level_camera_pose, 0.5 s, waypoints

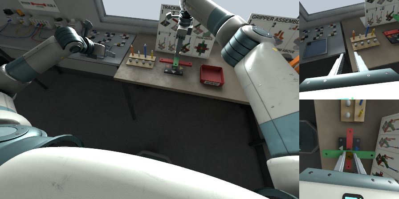R 178 442 635, 0 100 0, 34 0 94, 29. L -236 418 584, 23 70 67, 94 0 -33, 42. Base. Camera 567, 0 84 54, 100 0 0
R545610409500600500534500594029 L441604396523570567594500467042 B500500500

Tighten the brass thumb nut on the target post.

R545610409500600500600500498023
